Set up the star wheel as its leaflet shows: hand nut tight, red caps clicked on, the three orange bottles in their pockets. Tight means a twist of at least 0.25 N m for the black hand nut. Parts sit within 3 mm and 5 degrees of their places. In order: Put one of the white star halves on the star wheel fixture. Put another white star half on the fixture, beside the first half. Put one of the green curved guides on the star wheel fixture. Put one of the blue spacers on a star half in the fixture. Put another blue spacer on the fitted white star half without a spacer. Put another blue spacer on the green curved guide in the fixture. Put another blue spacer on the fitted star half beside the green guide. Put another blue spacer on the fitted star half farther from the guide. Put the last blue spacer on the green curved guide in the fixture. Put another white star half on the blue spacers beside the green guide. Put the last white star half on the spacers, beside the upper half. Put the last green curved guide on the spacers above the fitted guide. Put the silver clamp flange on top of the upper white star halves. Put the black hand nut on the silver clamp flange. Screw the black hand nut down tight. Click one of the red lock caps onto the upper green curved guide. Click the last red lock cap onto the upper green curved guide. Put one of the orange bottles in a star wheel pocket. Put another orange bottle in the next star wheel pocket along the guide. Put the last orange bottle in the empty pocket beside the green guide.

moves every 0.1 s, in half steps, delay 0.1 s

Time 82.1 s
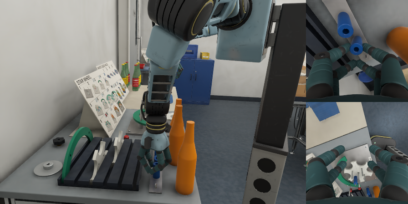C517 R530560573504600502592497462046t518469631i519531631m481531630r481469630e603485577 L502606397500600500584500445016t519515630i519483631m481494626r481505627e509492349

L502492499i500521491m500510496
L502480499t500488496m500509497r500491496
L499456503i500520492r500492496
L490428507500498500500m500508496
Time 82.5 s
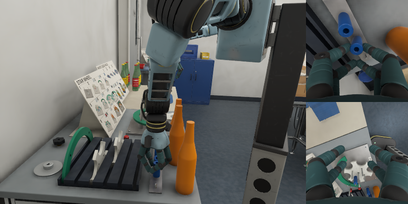C517 R530560573504600502592497462046t518469631i519531631m481531630r481469630e603485577 L502605397500600500584500445016t519516630i519483631m481494627r481505627e509491349

L476404515500494500500t500489496i500518493m500507497r500493497
L462388527500490500500t500490497i500517494m500505498r500494498
L454386539500486500500t500491497i500515494m500504498r500496498
L455392551500484500500m500503498r500496498
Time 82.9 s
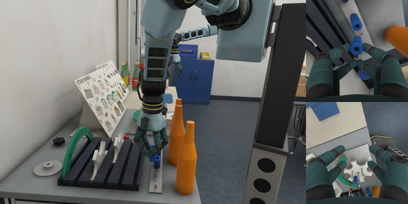C517 R530560573504600502592497462046t518469631i519531631m481531630r481469630e603485577 L497589400500600500586500448017t519516631i519483631m481494628r481506628e507479350

L467414572500484500500t500492498i500513496m500502499r500497499
L487444596502484499500t500493498i500512496m500501499r500499499
L504470619502484499500m500501500
L516486631501484502500t500494498i500511496m500499500e497702526
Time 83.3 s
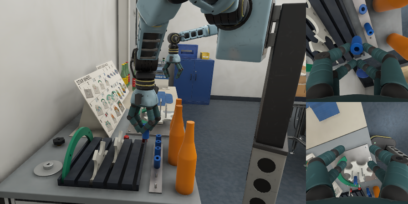C517 R531560573504600502592497462046t518469631i519531631m481531630r481469630e603485577 L492576412500600500590500456017t519516631i519483631m481493628r481506628e507476350

L520494638501482502500i500510496r500501500e496716559
L524496643501482502500i500509497
L526496647501484502500t500495498
L527496648501484502500t500494498i500511496m500501500r500499500
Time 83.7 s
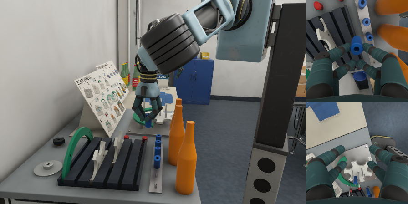C517 R530560573504600502592497462046t518469631i519531631m481531630r481469630e603485577 L495576435500600500594500465017t519516631i519482631m481492628r481507628e506509357

L528498646502484504500i500512496r500498500
L531498644502484504500t500492497i500513495m500503499r500497499
L539498641501484502500
L546496637501484502500t500493498i500512496m500502499
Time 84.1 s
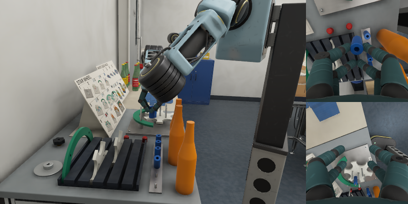C517 R530560573504600502592497462046t518469631i519531631m481531630r481469630e603485577 L499576459499600500597501474017t519516631i519483631m481492628r481506628e504530380

L553496634501484502500r500499499
L560498631503484503500
L562498630503484503500i500511496m500501500r500499500
L564500629503484501500r500499500e528504632
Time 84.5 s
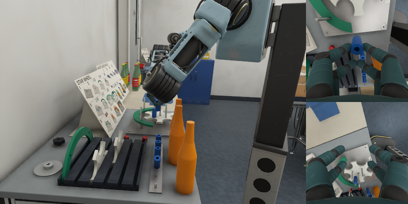C517 R531560573504600502592497462046t518469631i519531631m481531630r481469630e603485577 L507575481498600499599502483017t519516631i519483631m481493628r481507628e506538404

L561500624503484501500
L556506611503486501500t500494498m500501500
L545510587503488501500i500510497m500499500r500500499
L530514555i500509497r500501500
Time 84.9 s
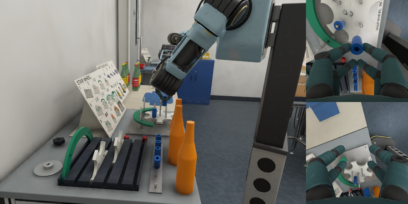C517 R531560573504600502592497462046t518469631i519531631m481531630r481469630e603485577 L516576502497600499600503492017t519516631i519483631m481492628r481507628e511538426

L515512528
Li500510497
Li500511496m500501499r500499500
L501502497r500498500
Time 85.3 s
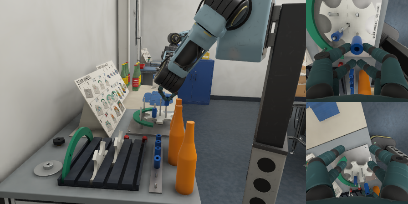C517 R531560573504600502592497462046t518469631i519531631m481531630r481469630e603485577 L519577507497600499600503494017t519516631i519483631m481491628r481507628e514538432

Lm500502500
Lt499493498i500512496m500502500
hold
hold
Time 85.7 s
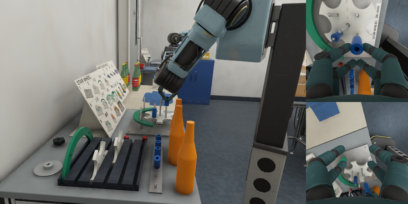C517 R531560573504600502592497462046t518469631i519531631m481531630r481469630e603485577 L519578507497600500600503494017t519516631i519483631m481492628r481507628e514538432

Lt500494498i500510497m500499500r500500499
L500498496t500495498i500509497r500501500
Li500508498m500498501r500502501
hold
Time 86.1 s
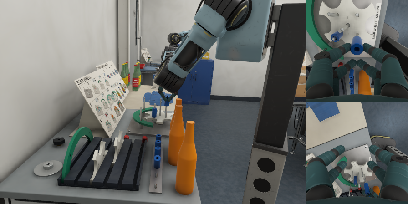C517 R531560573504600502592497462046t518469631i519531631m481531630r481469630e603485577 L519578507497600500600503494018t518517631i519483631m481492628r481507628e514538432

Lt500494499i500510497m500501500r500499500
Lt500494498i500512496m500502499r500498499
Li500511496
Lt501495498i500509497m500499500r500501500
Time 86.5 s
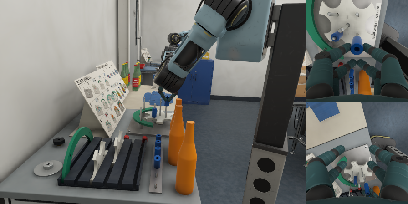C517 R531560573504600502592497462046t518469631i519531631m481531630r481469630e603485577 L519578507497600500600503494017t518517631i519483631m481492629r481507628e514538432

L498500496504500498500t501496499i500508497m500498501r500502501
L498500496505500497500
L498504496t500494499i499509497m500499500r500500499
L498506496t500494498m500501499r500499499
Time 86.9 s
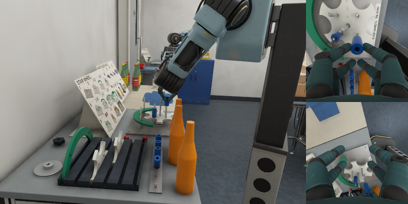C517 R531560573504600502592497462046t518469631i519531631m481531630r481469630e603485577 L519578507498600502600502494018t519517631i519483631m481491629r481508629e514538431

L500516496m500500499
L501524497t500495498i499507497m500499500r500501500
L501534497r500501501
L501540497t500494498i499510496m500501500r500499500
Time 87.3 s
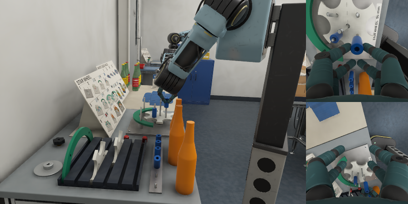C517 R531560573504600502592497462046t518469631i519531631m481531630r481469630e603485577 L518581507498600502600502494018t519517631i519483631m481491628r481508628e514539430

L501550497t500492498i499513496m500504499r500496499
L501558497t500492497i499514495m500505498r500495498
L501558497
L501550497i499512495m500502499r500499499
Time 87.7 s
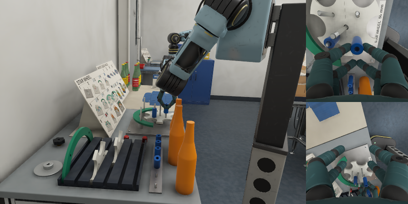C517 R531560573504600502592497462046t518469631i519531631m481531630r481469630e603485577 L518589507498600502600502494017t519516631i519483631m481492628r481506628e515540430

L501532497t500494498i499510496m500500501r500501500
hold
Li499511496m500501500r500499500
Lt500493498
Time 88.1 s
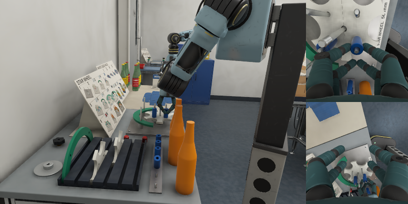C517 R531560573504600502592497462046t518469631i519531631m481531630r481469630e603485577 L519595507498600502600502494017t519516631i519483631m481492629r481507628e517541429

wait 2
L501500497t500497499i500506498r500499500
L501502497t500500499i500499500m500499500r500501500
L501500497t500502500i500498500m500498500r500502500
L501496497t500504500i500496500m500495500r500505500
L501486497t500510500i500490500m500487501r500514501
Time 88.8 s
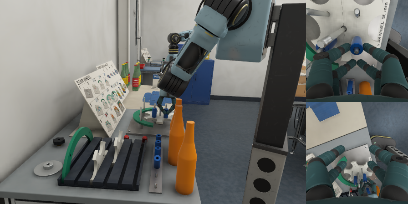C517 R531560573504600502592497462046t518469631i519531631m481531630r481469630e603485577 L519595507498600502600502494021t519518631i519481631m481491629r481508628e517541429

L499472494m500486502r500515502
L493458479t500505500i500496500m500487502r500513502
L484448461502502499500r500508501e472496467
L470454430i500501500m500495501r500505501
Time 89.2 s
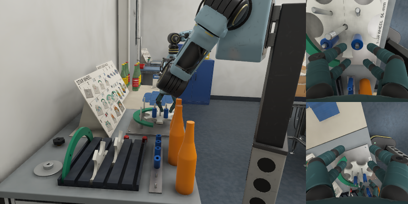C517 R531560573504600502592497462046t518469631i519531631m481531630r481469630e603485577 L518590506498600502600502494037t519526631i519473631m481478630r481522630e516541428

L458466405503504501500
L450476387503504501500
L447484377503504501500
L449490371503504501500
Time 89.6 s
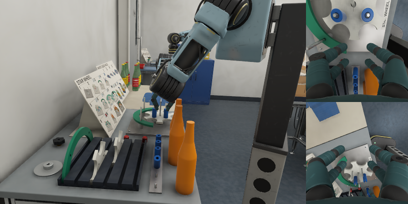C517 R531560573504600502592497462046t518469631i519531631m481531630r481469630e603485577 L511585491498600505600503492036t519526631i519474631m481475631r481525631e511541415

L455498369
L463508367503504501500
L469516367e494456364
L475522364
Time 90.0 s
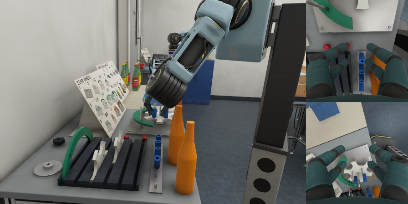C517 R531560573504600502592497462046t518469631i519531631m481531630r481469630e603485577 L504585470497600507599503491036t519526631i519474631m481474631r481525631e508539393

L476524366500502500500
L477526365500502500500
L478526367502504499500
L478526367503504501500
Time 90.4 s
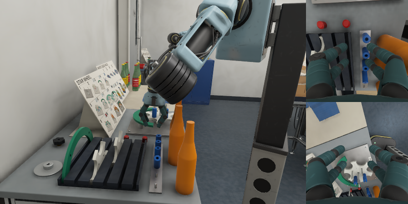C517 R531560573504600502592497462046t518469631i519531631m481531630r481469630e603485577 L500589449498600508599503489036t519526631i519474631m481474631r481525631e509528371

L481524368
L492524369503504501500
L505524372505506502500
L524522376509508500500
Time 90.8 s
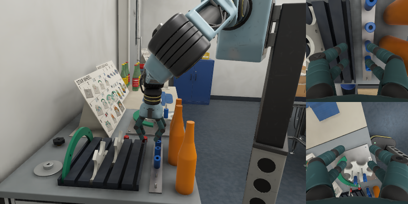C517 R530560573504600502592497462046t518469631i519531631m481531630r481469630e603485577 L498593427497599510599504487036t519526631i519474631m481474631r481525631e510509354

L535520385510510502500
L536516406509510500500
L531514433506508499500
L519522460
